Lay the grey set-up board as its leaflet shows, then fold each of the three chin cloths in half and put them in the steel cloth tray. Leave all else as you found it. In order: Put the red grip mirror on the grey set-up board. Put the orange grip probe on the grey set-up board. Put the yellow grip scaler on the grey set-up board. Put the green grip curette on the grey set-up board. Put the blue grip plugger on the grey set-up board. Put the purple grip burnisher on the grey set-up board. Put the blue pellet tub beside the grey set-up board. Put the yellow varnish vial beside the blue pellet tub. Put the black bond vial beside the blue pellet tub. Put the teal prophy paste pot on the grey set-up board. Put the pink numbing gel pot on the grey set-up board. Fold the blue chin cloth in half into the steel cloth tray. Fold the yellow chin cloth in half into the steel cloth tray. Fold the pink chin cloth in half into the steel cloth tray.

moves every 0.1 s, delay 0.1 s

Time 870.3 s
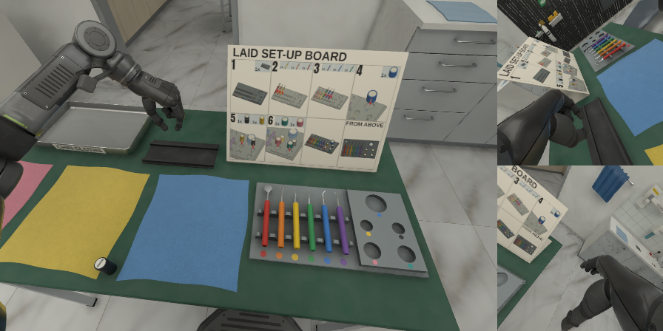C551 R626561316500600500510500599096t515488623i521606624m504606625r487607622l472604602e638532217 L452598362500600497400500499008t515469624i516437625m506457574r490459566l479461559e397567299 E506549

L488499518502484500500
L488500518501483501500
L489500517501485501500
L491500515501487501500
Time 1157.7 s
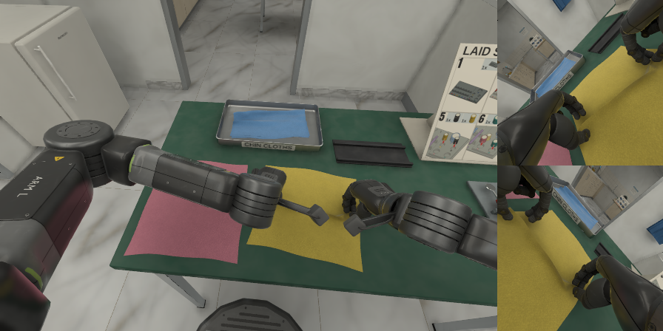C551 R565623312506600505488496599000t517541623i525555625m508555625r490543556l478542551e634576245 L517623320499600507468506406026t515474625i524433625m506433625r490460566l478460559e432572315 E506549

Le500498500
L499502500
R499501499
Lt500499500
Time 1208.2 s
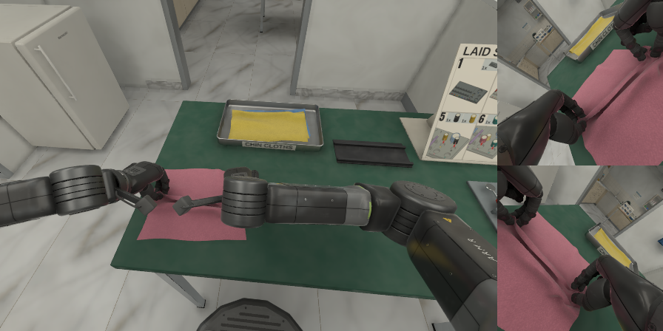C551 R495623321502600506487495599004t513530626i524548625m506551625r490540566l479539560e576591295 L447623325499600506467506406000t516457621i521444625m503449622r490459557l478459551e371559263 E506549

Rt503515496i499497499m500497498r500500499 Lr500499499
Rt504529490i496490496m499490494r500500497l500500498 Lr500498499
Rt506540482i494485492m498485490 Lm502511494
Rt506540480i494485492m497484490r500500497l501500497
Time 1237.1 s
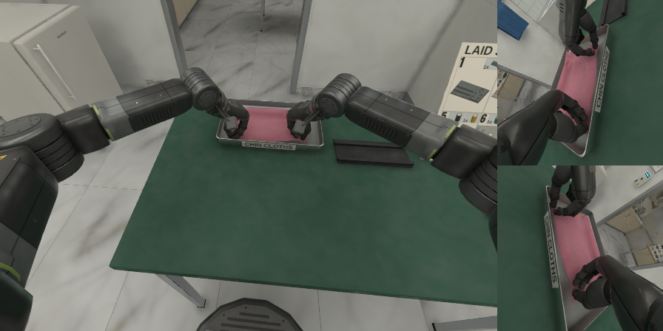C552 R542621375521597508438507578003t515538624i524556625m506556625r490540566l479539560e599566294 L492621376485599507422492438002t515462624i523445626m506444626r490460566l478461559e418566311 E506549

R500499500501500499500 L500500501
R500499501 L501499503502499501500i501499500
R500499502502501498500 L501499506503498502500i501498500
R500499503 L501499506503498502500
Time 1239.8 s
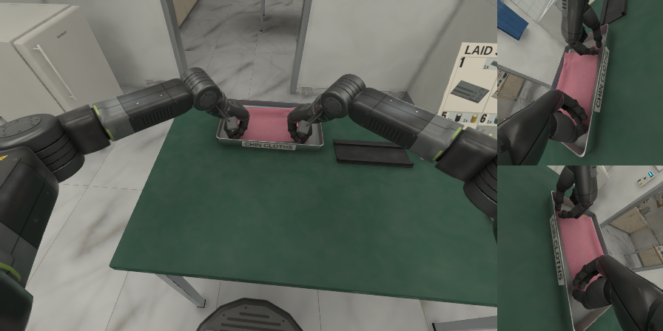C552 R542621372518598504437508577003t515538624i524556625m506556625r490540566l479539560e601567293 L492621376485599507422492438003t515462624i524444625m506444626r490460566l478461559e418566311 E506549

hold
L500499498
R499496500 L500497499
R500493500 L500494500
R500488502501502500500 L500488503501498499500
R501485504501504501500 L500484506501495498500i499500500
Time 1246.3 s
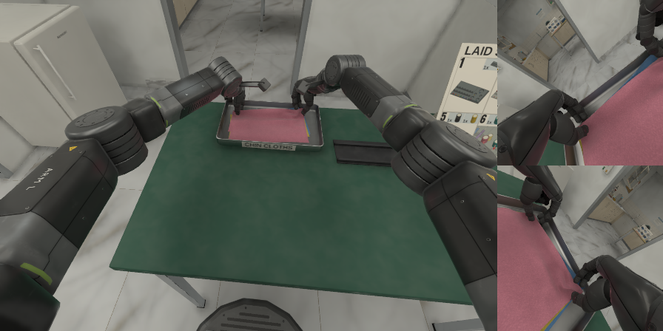C552 R547618404502600507456494590015t515532624i524562625m506562625r490540566l479539560e576566303 L494621408499600507487507401010t515465624i523441625m506440626r490460566l478461559e444567316 E506549

L500499495497500500500
L500499496497500500500
L499500497495500501500
L499500498493500501500
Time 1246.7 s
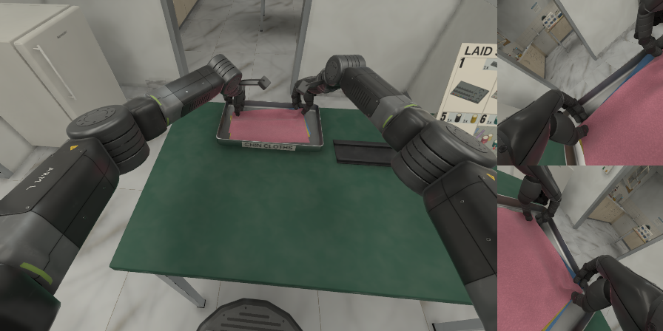C552 R547618404502600507456494590015t515532624i524562625m506562625r490540566l479539560e576566303 L494621406498600502487502401010t515465624i523441625m506440626r490460566l478461559e445567316 E506549

L500499499492500501500
L500499499492500501500
L500499498493500501500
L500499498496500500500
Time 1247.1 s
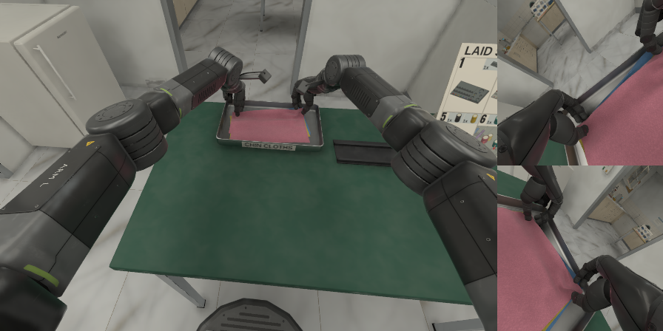C552 R547618404502600507456494590015t515532624i524562625m506562625r490540566l479539560e575566303 L494622406497599490487490401010t515465624i523441625m506440626r490460566l478461559e454564317 E506549

L500498498498500500500
Lt500501501
hold
hold
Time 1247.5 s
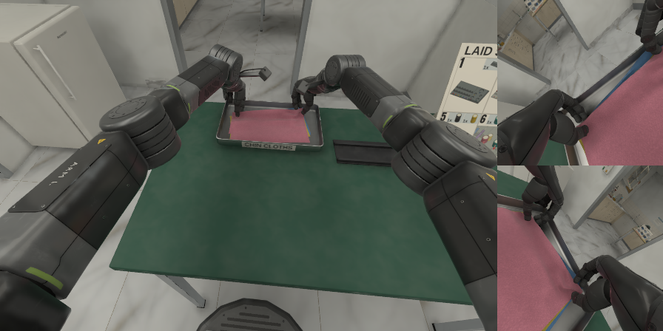C552 R547618404502600507456494590015t515532624i524562625m506562625r490540566l479539560e575566303 L494622406497599487487487402010t515466625i523441625m506440626r490460566l478461559e460562316 E506549

Lt500500499
hold
L499499497
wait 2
L499498497
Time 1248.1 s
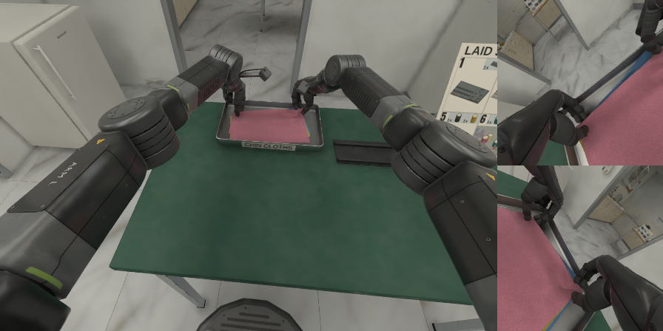C552 R547618404502600507456494590015t515532624i524562625m506562625r490540566l479539560e575566303 L494622406497599487487487402010t515466624i523441625m506440626r490460566l478461559e459562316 E506549

hold
hold
hold
Rt500505500i500495500m500495500 Lt500496500i500505500m500505500
hold
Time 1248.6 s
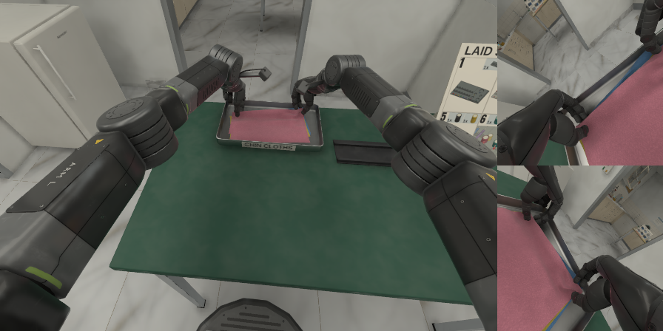C552 R547618404502600507456494590015t515532624i524562625m506562625r490540566l479539560e576566303 L494622406497599487487487402010t515466624i523441625m506440626r490460566l478461559e459563316 E506549

Ri500495500m500495500 Li500505500m500506500
Rt500504500i500495500m500495500 Lt500496501i500506500m500506500
Rt500504500i500495500m500495500 Lt500496500m500506499
Rt500504500i500494500m500495500 Lt500494500i500507498m500506499
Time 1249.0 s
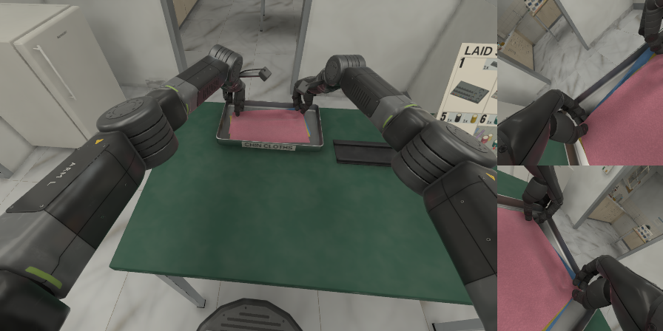C552 R547618404502600507456494590004t515537624i524556626m506556625r490540566l479539560e575566303 L494622406497599487487487402001t515463625i524446626m506447626r490460566l478461559e459563316 E506549

Rt500504500i500494499m500495500 Lt500492499m500506499
Rt500506500i500493499m500494500 Lt501483495i497509497m499508496r500500499l500500499
Rt500507499m500494499 Lt503470487i494515494m498515491r500500497l501500497
Rt500508499i499497499 Lt505460479i493520491m497520487
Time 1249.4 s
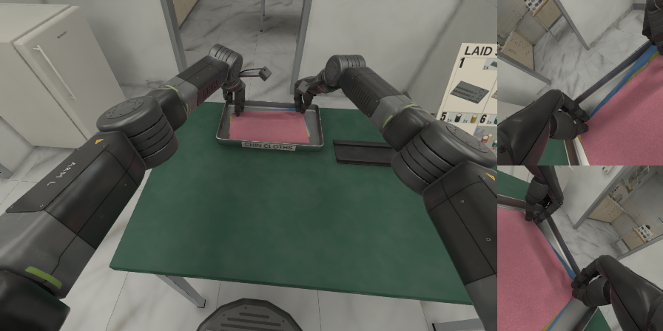C552 R547618404502600507456494590000t515539625i525549625m506551627r490540566l479539560e575566303 L494621406497599488487487402000t515462626i525449626m507448627r490460566l478461559e459562316 E506549

Rt501517494i497495498m499490495r500500499l500500499 Li496520490r500500497l501499497
Rt502530487i495489495m498484491r500500497l500500497 Lr500500497
Rt504540479i494484492m496479487 Lr500500497l500500498
Ri496484492m497479487r500500497l501500497 Lr500500497l500500498
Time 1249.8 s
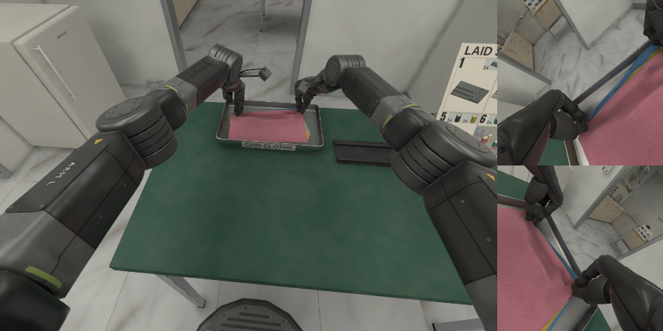C552 R547618404502600507456494590000t515539626i521546624m507551627r490540564l479539558e575566303 L494622406497599487487487402000t516462626i524450626m507450626r490460562l479460555e459563316 E506549

Rr500500497 Lr500500497l500500498
Rl501501498 Ll500499498
Ri495487493r500500497l500500498 Lr500499498l500499498
Rl500500498
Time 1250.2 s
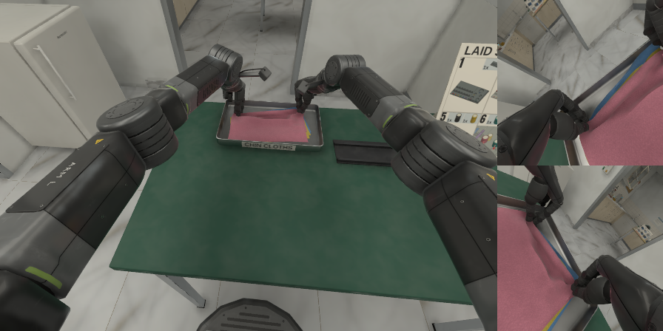C552 R547618404502600507456494590000t515540626i523545624m506550627r490540560l479540555e575566304 L494622406497599487487487402000t517462626i524449626m506452625r490460558l479459552e459563316 E506549

Rr500501497l500500498 Lm498516490l500499499
Rl500501498 Lr499499499l500499499
Rr500501498
Rr500501499l500501499 Lr500499499
Rr500501499l500501499 Lr500498499
Rr500501499
Rr499501499l500501499
Rr499502499
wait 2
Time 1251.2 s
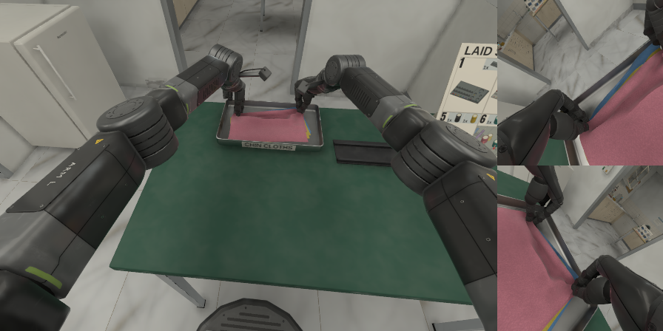C552 R547618404502600507456494590000t515541625i523546624m506550627r490543556l478542551e575566304 L494622406497599487487487402000t517462626i524449626m506452625r490457556l478458551e459563316 E506549

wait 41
R500498498 L499498498
R500497498 L499497497
R500495497 L499495497
R499494497 L499493496501500500500
R499493496500501499500 L500490496503501500500
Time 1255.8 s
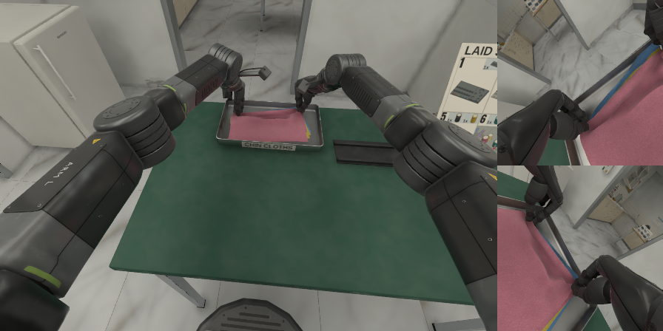C552 R547617403502600507456494590000t515541625i523546624m506550627r490543556l478542551e576565303 L494621405497599487487487402000t517462626i524449626m506452625r490457556l478458551e458563316 E506549

R499493496 L499490496504501500500
R499493496500502500500 L499491495504501499500
R499493496 L499491495504501499500
R500493496500502500500 L499491495504501499500
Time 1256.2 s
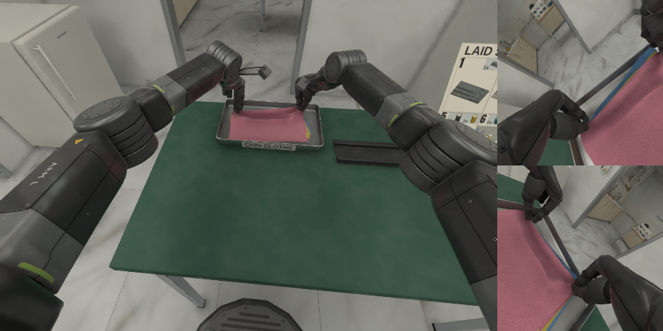C552 R546615403503600507458495591000t515541625i523546624m506550627r490543556l478542551e578565303 L494617404497600493486493401000t517462626i524449626m506453625r490457556l478458551e450563317 E506549

R500493496500502500500 L500491496504502499500
R499495496 L500493496503502499500
R499495497500501500500i495485492 L500494496503501500500
R500496498 L499495497
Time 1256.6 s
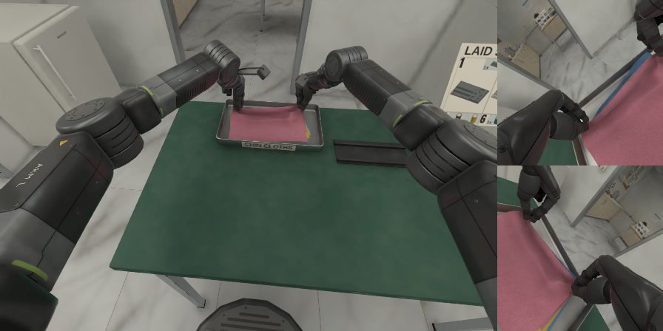C552 R546613402503600507460495591000t515541625i523546624m506550627r490543556l478542551e580564303 L494614403498600498483498401000t517461626i524449626m506453625r490457556l478458551e443563317 E506549

R500497498 L500496497501500500500
hold
hold
L499499499
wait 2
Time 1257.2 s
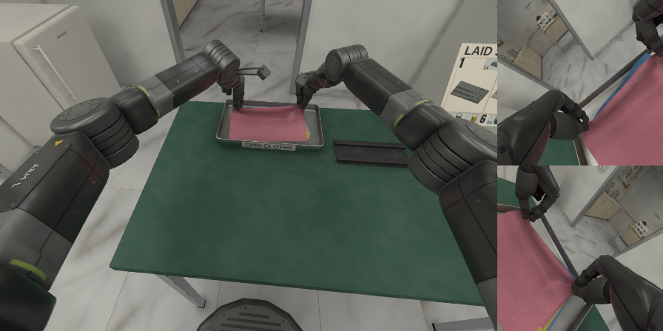C552 R546612401503600507460495592000t515541625i523546624m506550627r490543556l478542551e581564302 L494613403498600500483499401000t517461625i524449626m506453625r490457556l478458551e441563317 E506549

Lt503462480
L500499499
hold
hold
hold
L500498499
hold
hold
L500499499
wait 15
R500497498500501501500 L500497498
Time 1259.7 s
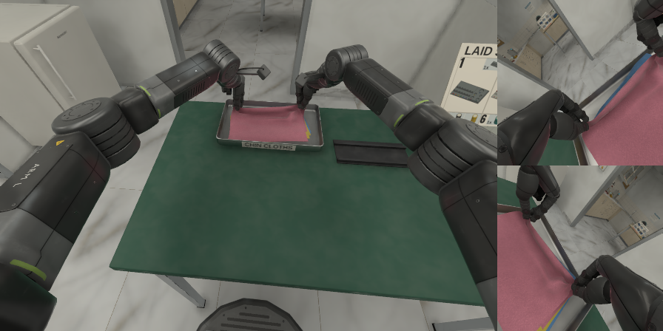C552 R546612401503600507460495592000t515541625i523546624m506550627r490543556l478542551e581564302 L494614403498600500483499401000t517461625i524449626m506454625r490457556l478458551e442563317 E506549

R500495497 L500495497501501500500
R499492495500502500500e505494499 L499492496501502499500
R499490493500503500500 L498489494501502499500e492495501
R499488493500503501500 L499487493501502499500e492494501
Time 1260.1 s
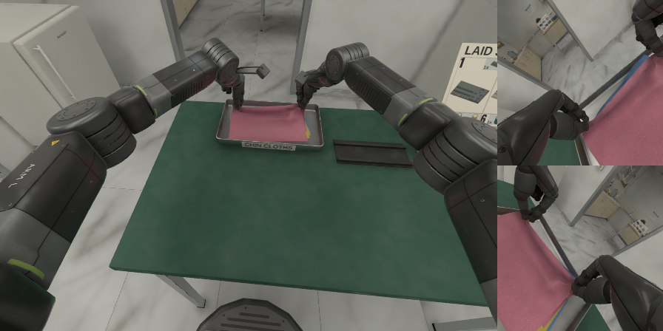C552 R546610400502600507462495592000t515542625i523546624m506550627r490543556l478542551e582563302 L494612403498600501482500402000t517461625i524449626m506454625r490457556l478458551e440563317 E506549

R500488493499503501500 L499487494501502500500e493494500
R499488492499503501500 L499488494500502500500
R499488493499503500500 L499487494500502499500
R499488493499503500500 L500487494501503499500
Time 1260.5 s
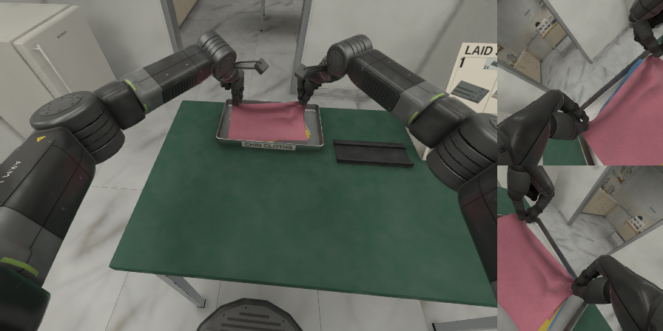C552 R546606398501600506467495594000t515542625i523546624m506550627r490543556l478542551e586561301 L494607400499600501479501402000t517461625i524449626m506454624r490457556l478458551e436560317 E506549

R499488493499503501500 L500487494
R499490493500503501500 L499489494501502500500
R500491495 L499490495
R499493496500502500500 L499493497500502499500
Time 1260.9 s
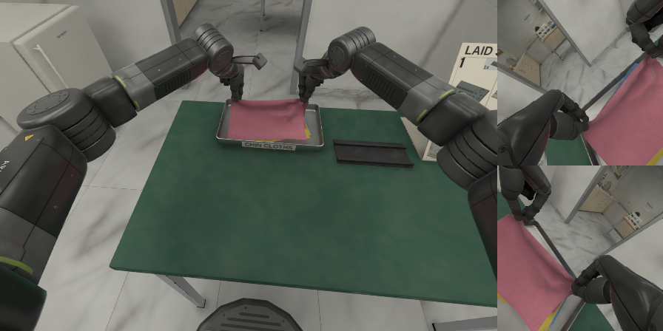C552 R546601396501600505471495596000t515542625i523546624m506550627r490543556l478542551e589559301 L493602399499600503476503403000t517461625i524449626m506454624r490457556l478458551e433559316 E506549

R499495497 L501495498
hold
L500498498
hold
hold
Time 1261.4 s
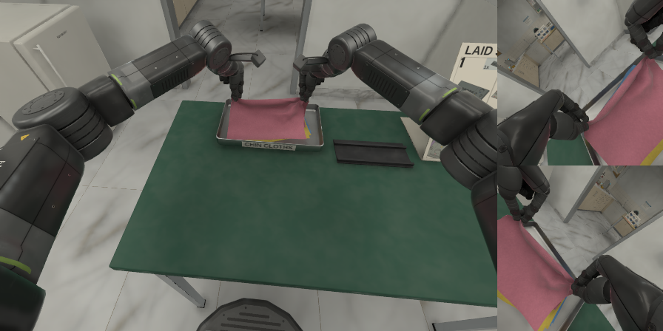C552 R545600395501600505472496596000t515542625i523546624m506550627r490543556l478542551e590558300 L494601398500600503474503403000t517461625i524449626m506454624r490457556l478458551e432559316 E506549

hold
hold
hold
hold
hold
L500499499
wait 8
